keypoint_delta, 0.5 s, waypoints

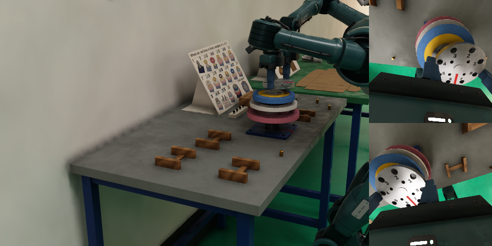R 392 427 1831, 1 100 1, 59 -1 80, 0. L 311 427 1719, 0 100 -2, 57 1 82, 0. Base. Camera 620, -1 31 95, 100 3 0

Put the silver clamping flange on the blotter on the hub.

R483506468488498495493500491 L478507490510499510499501507 B500500500
